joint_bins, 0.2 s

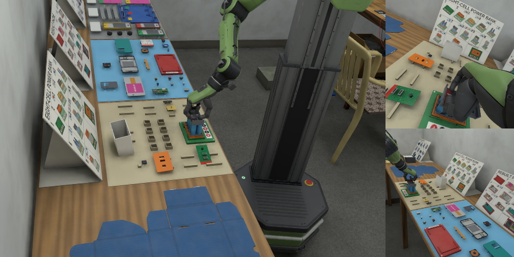R joints -22 41 90 -60 104, 326 -508 82, 19 3 -98, 14 -99 -1, 4, tips 17 33 106, 18 61 108, 6 44 71, -10 41 62. Torso joints 902. Base. Camera 1535 -596 922, -81 5 -59, -1 99 10

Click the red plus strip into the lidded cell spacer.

129 127 127 129 120 10 128 128 128 128 128 128 128 128 128 128 128 129 128 128 128 128
